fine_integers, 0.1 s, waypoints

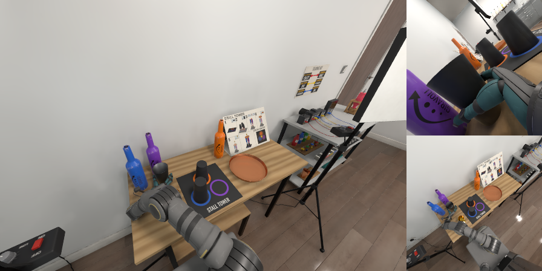R 600 84 57, 93 -36 0, -36 -93 0, 81, tips 13 -11 103, 18 90 104, 3 89 105. Base. Camera 18 118 706, 73 -39 -56, -47 -88 0
60021,8354,5712,20199,-3787,20267,8060,1253,-1148,10287,1756,8988,10392,324,8931,10526,0,0,0

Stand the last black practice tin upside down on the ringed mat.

60020,8355,5708,20299,-3751,20308,8060,1252,-710,10426,1759,8547,10506,322,8483,10494,5,0,1
